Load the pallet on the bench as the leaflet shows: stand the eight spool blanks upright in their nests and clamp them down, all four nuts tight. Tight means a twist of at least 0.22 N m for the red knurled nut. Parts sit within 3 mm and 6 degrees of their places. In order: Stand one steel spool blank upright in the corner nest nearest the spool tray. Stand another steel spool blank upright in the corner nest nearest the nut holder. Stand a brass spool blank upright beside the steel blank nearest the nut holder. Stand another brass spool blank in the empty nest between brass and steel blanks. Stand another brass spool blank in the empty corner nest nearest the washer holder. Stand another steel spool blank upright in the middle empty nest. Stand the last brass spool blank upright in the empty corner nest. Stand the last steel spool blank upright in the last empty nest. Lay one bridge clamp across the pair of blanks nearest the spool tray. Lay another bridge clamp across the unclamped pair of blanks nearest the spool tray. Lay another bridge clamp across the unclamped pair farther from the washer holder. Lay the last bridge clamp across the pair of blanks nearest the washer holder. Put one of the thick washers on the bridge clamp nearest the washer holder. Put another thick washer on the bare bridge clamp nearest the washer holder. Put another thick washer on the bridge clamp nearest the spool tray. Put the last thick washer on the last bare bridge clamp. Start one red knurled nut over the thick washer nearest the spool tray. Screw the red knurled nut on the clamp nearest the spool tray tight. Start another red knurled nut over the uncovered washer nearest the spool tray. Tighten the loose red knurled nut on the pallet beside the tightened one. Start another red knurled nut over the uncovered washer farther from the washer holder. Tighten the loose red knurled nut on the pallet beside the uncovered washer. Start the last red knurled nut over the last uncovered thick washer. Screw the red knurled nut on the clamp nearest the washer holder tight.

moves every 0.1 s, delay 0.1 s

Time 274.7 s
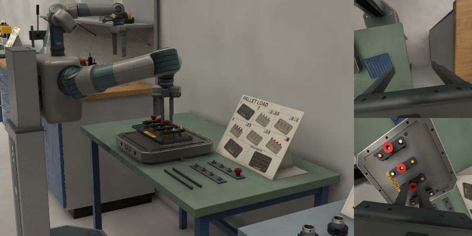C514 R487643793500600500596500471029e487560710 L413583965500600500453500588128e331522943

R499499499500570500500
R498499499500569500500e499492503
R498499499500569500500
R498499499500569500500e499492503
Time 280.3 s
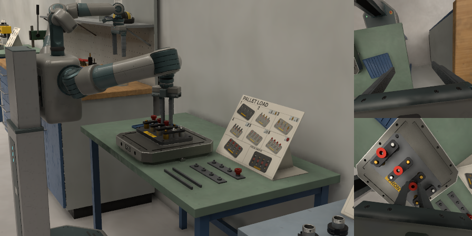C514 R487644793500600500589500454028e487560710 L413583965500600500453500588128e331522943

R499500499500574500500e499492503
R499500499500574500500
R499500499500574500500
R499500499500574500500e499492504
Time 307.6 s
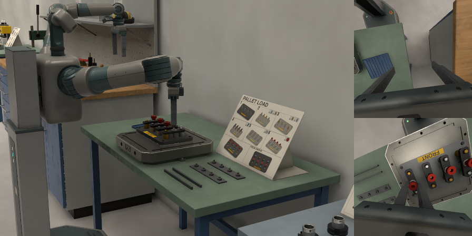C514 R495641778500600500503500600029e480565695 L413583965500600500453500588128e331522943

R499505499500504500500
R499504500500523500500
R499502500500545500500
R499500500500561499500e500496501
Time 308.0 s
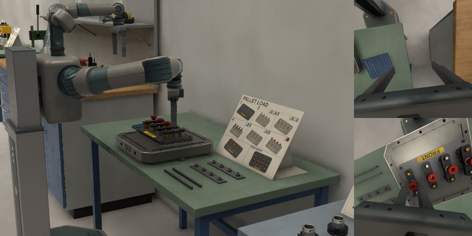C514 R495642778500600500509500600029e480566695 L413583965500600500453500588128e331522943

R499499500500569499500
R499499500501572500500e499494501
R499498500501573500500
R499498500500573500500
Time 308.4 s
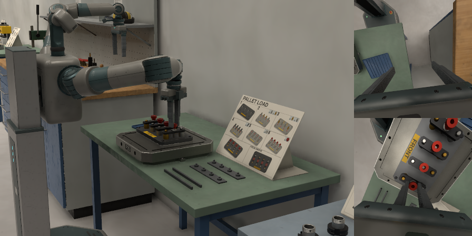C514 R495643778500600500572500569029e480565695 L414583965500600500453500588128e331522943

R499498500500573500500e500495502
R499498500500574500500
R499498500500574500500e499493501
R499498500500574500500
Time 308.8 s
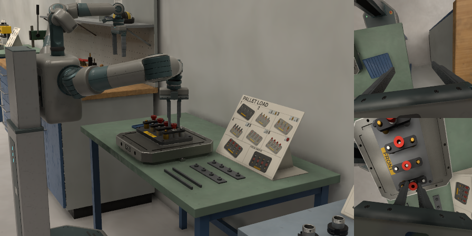C514 R495643778500600500600500495029e479564695 L414583965500600500453500588128e331522943

R499498500500573500500
R499498500500573500500e500493504
R499498500500573500500
R499498500500574500500
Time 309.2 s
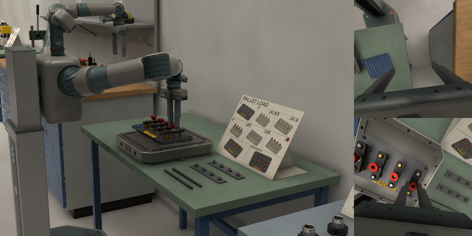C514 R495643778500600500565500424029e479563695 L414583965500600500453500588128e331522943

R499498500500574500500e500493504
R499498500500574500500
R499498500500574500500
R499498499500574500500e500494505
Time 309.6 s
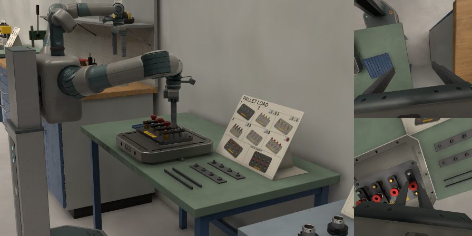C514 R495643778500600500488500401029e479561695 L414583965500600500453500588128e331522943

R499498499500573500500
R499498499500573500500e499491503
R499498499500570500500
R499496499500551500500
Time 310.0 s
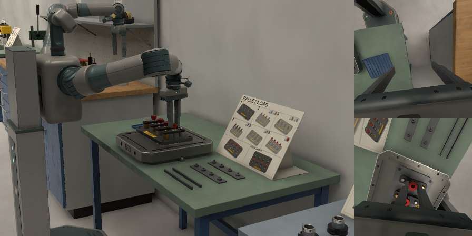C514 R495643778500600500420500441029e478559696 L413583965500600500453500588128e331522943

R499494499500529500500
Re501502501
hold
hold
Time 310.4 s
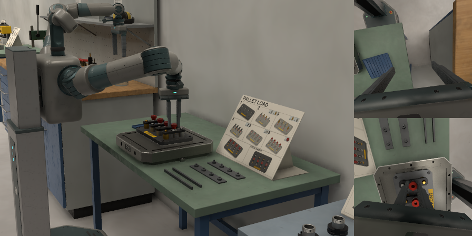C514 R495643778500600500402500481029e478558696 L414583965500600500453500588128e331522943

hold
hold
R499496499500500500510
R499499499500497500500
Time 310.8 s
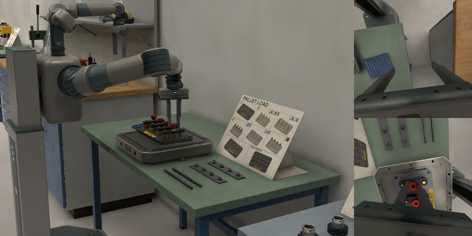C514 R495643778500600500402500482029e478559696 L414583965500600500453500588128e331522943

R498500499500479500500
R499503499500458500500
R500502500500442500500e503506503
R500500500500435500500
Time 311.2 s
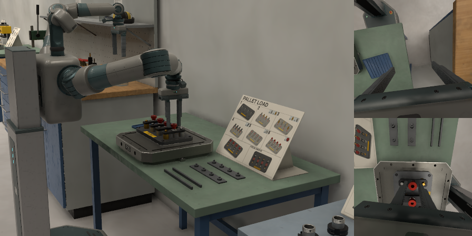C514 R495643778500600500410500456039e478560695 L413583965500600500453500588128e331522943

R499499500500432500500e502503502
R498499499500431500500
R499499499500431500500
R499499499500431500500e502504501
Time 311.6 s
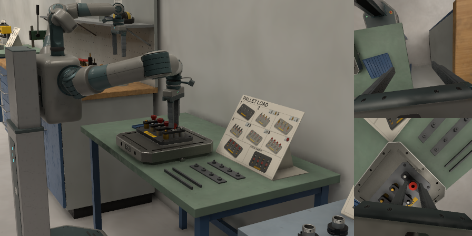C514 R495643778500600500464500407039e479561695 L413583965500600500453500588128e331522943

R500499499500431500500
R499499500500430500500
R499499500500430500500e502503502
R499499499500431500500
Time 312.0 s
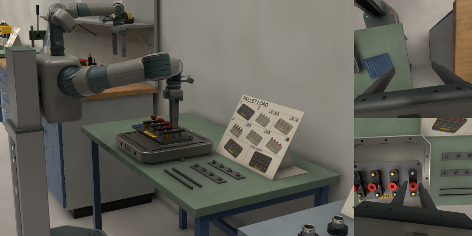C514 R495643778500600500539500408039e479563695 L413583965500600500453500588128e331522943

R499499499501431500500
R499499499501431500500e501504501
R499500500500431500500
R499500500500431499500
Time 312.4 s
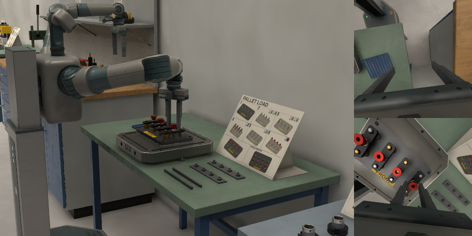C514 R495643778500600500592500462039e479565695 L413583965500600500453500588128e331522943

R499499500500431500500e502503502
R500499499500431500500
R499499499500431500500e501502501
R499499499500431500500
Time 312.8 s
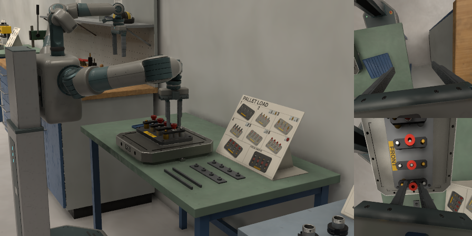C514 R495643778500600500593500537039e480566695 L413583965500600500453500588128e331522943

R499499499500430500500
R499499499500430500500e501503500
R499499500500431500500
R499499500500431500500
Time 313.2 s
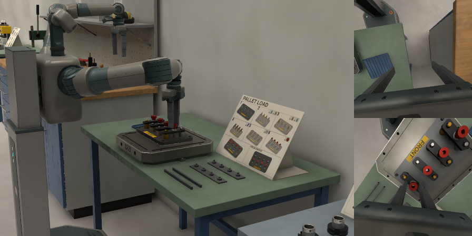C514 R495643778500600500541500591039e480567694 L413583965500600500453500588128e331522943

R499499500500431500500e502504502
R500500499500438500461
R500499499500473500500e501500502
R499499499500515500500
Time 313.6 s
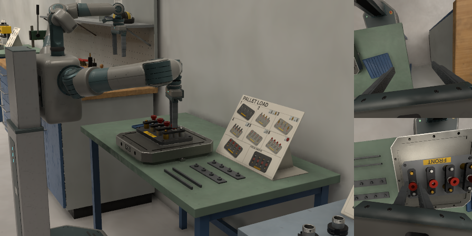C514 R495643778500600500470500596029e480568694 L413583965500600500453500588128e331522943

R499499500500547500500e500495501
R499499500500562500500
R499499500500567500500
R499499499500568500500e500495502
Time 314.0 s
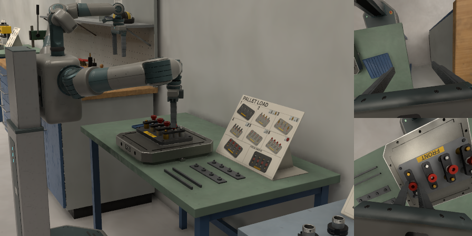C514 R495643778500600500516500599029e480567694 L413583965500600500453500588128e331522943

R499499499500569500500
R499499499500569500500
R499499499500569500500e500495502
R499499499500569500500
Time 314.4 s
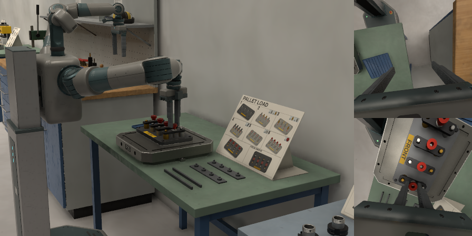C514 R495643778500600500580500560029e480566694 L413583965500600500453500588128e331522943

R499499499500570500500
R499499499500570500500e500495502
R499499499500570500500
R499499499500569500500
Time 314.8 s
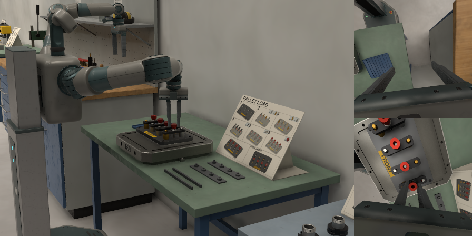C514 R495643778500600500599500487029e480565695 L414583965500600500453500588128e331522943

R498499499500569500500e500495501
R498499499500569500500
R498499499500569500500e500494502
R498499499500569500500
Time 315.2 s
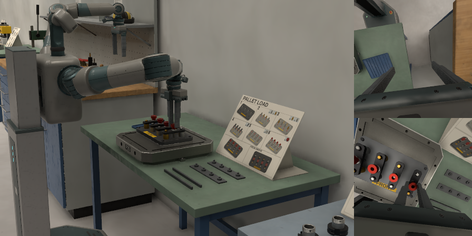C514 R495643778500600500562500422029e479564695 L414583965500600500453500588128e331522943

R498499499500569500500e500494502
R498499499500570500500
R498499499500570500500e500494502
R498499499500569500500
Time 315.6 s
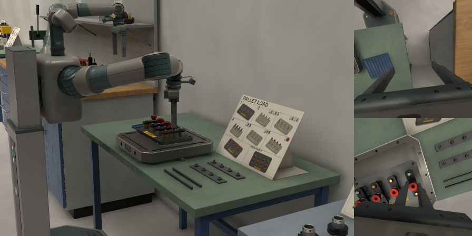C514 R495643778500600500490500400029e479562695 L414583965500600500453500588128e331522943

R498499500500569500500e500494503
R498499500500569500500
R498499500500569500500e500494503
R498499500500566500500
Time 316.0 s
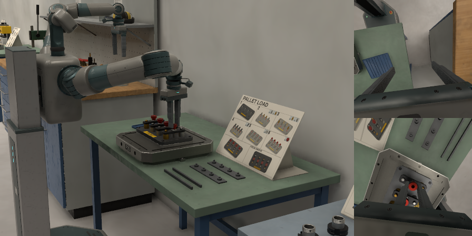C514 R495643778500600500424500435029e479561696 L414583965500600500453500588128e331522943

R498499500500548500500
hold
R498499500500511500500
hold
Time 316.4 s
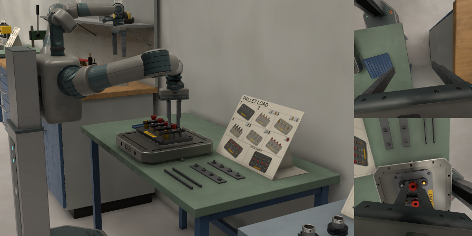C514 R495643778500600500402500480029e479560696 L414583965500600500453500588128e331522943

hold
hold
R498499500500477500510e501499501
R498499500500454500500
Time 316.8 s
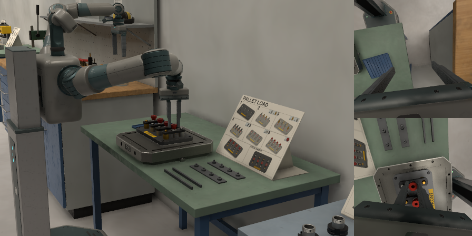C514 R495643778500600500402500481029e479560696 L414583965500600500453500588128e331522943

R499499500500436500500e502504501
R500500500500429500500
R500500500501427500500e501504500
R499500499500426500500
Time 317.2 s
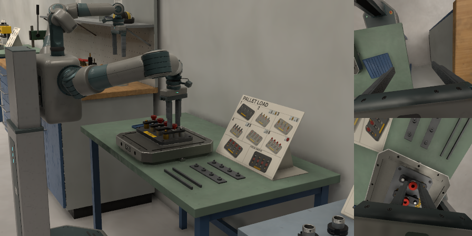C514 R495643778500600500435500424039e479561696 L413583965500600500453500588128e331522943

R499499499501426500500
R499499499500426500500e502505500
R499499500500426500500
R499499500500425500500e502503501
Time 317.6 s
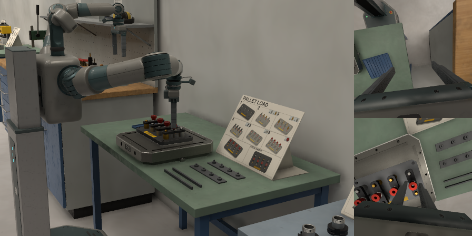C514 R495643778500600500512500401039e479563695 L413583965500600500453500588128e331522943

R499499500500425500500
R499499499501426500500e500504498
R499499499501426500500
R499499499501426500500
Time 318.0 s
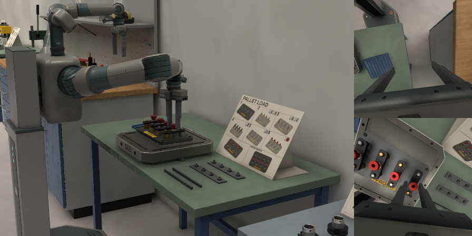C514 R495643778500600500581500442039e480564695 L413583965500600500453500588128e331522943

R500499499500426500500e502504501
R500500500500426500500
R500499500500426499500e502503503
R499500500500425500500
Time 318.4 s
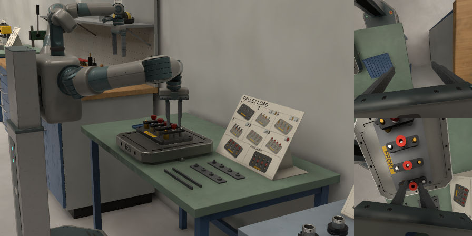C514 R495643778500600500598500520039e480565695 L414583965500600500453500588128e331522943

R499499499500425500500e501503501
R499499499500426500500
R499499499500426500500e501502501
R499499499500426500500
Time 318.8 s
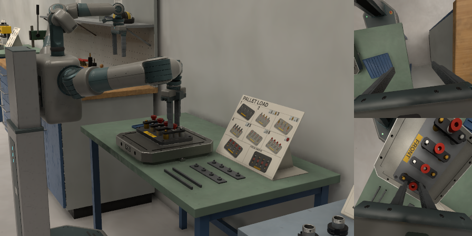C514 R495643778500600500551500586039e480567694 L413583965500600500453500588128e331522943

R499499500500426500500
R499499500500433500461e502502502
R499499500500471500500
R499499499500515500500
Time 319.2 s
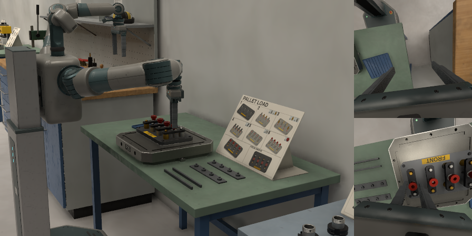C514 R495643778500600500477500597029e480568694 L414583965500600500453500588128e331522943

R499499500500549500500e500495501
R499499499500566500500
R499499499500571500500
R499499499500573500500e500496502
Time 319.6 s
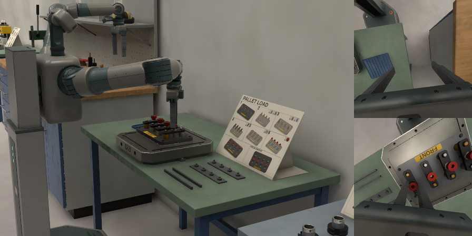C514 R495643778500600500524500597029e480567694 L413583965500600500453500588128e331522943

R499499499500574500500
R499499499500574500500
R499499499500574500500e500495502
R499499499500574500500
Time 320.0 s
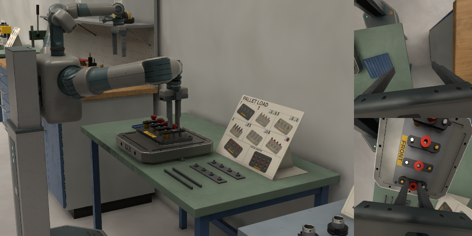C514 R495643778500600500587500548029e480566694 L413583965500600500453500588128e331522943

R499499499500574500500
R499499499500574500500e500494502
R499499499500573500500
R498499499500573500500
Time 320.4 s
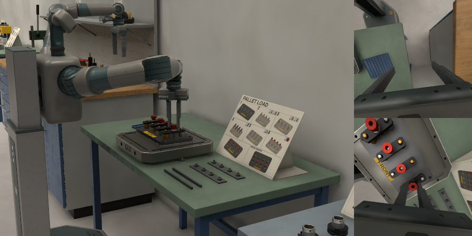C514 R495644778500600500595500469029e480565695 L414583965500600500453500588128e331522943

R498499499500574500500e500494502
R498499499500574500500
R498499499500574500500
R498499499500574500500e500494502
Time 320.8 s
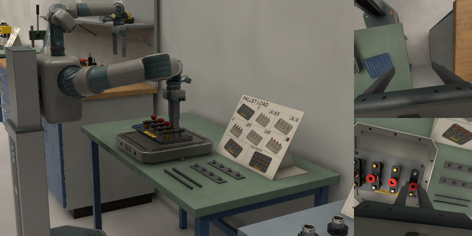C514 R495644778500600500542500409029e479563695 L414583965500600500453500588128e331522943

R498499499500574500500
R498499499500573500500e500493503
R498499499500573500500
R498499500501573500500e499493502
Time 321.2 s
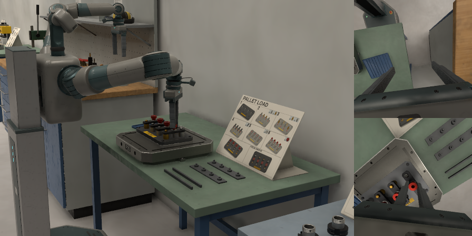C514 R495644778500600500463500407029e479562695 L414583965500600500453500588128e331522943

R498499500501574500500
R498499500500570500500
R498499500500551500500
R498499500500529500500
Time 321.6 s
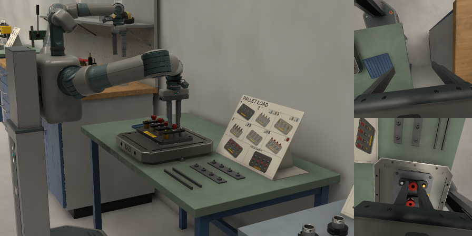C514 R495644778500600500408500462029e479560696 L414583965500600500453500588128e331522943

hold
hold
hold
hold
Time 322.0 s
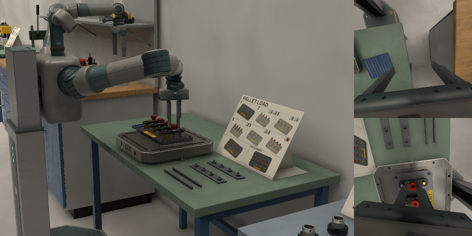C514 R495644778500600500402500478029e479560696 L414583965500600500453500588128e331522943

R498499500501477500510e500499501
R498499500501454500500
R499499500500437500500
R500500500500430500500e502504500
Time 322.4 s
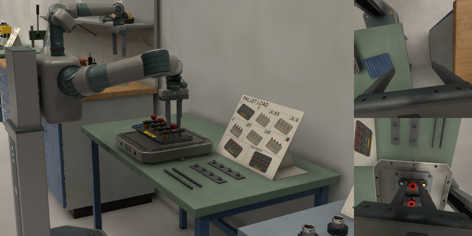C514 R494644778500600500412500452039e479560696 L413583965500600500453500588128e331522943

R500500500500428500500
R499500499500427500500
R499499499500426500500e502505500
R499498499501426499500
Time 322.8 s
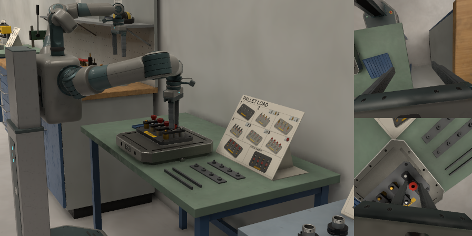C514 R495644778500600500474500404039e479562696 L413583965500600500453500588128e331522943

R499499499501426500500e501503501
R499499500500427500500
R500499500500427500500
R499499500500427500500e502504501
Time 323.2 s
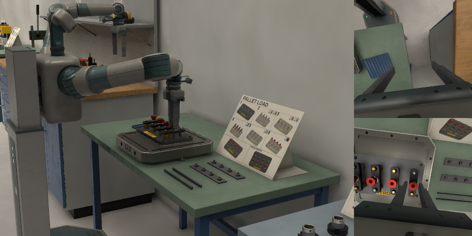C514 R495644778500600500553500415039e479563695 L413583965500600500453500588128e331522943

R499499499500427500500
R499499499501426500500
R499500499501426500500e501504501
R500500499501427500500
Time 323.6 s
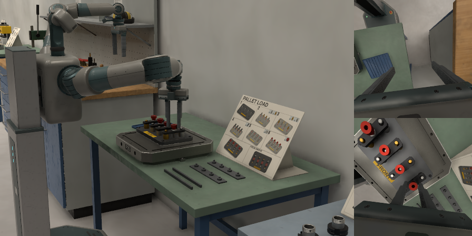C514 R495644778500600500598500480039e480565695 L413583965500600500453500588128e331522943

R500499500500427499500
R499499500500427499500e502504502
R499499499500426500500
R499499499500426500500e501502501
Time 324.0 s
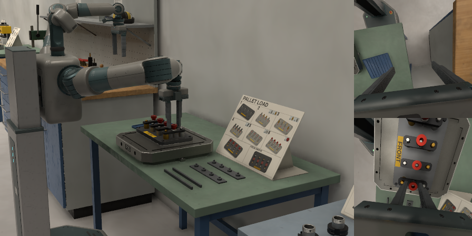C514 R495644778500600500582500558039e480566694 L413583965500600500453500588128e331522943

R499499499500427500500
R499499500500427500500
R499499500500427500500e502502503
R499499500500434500461
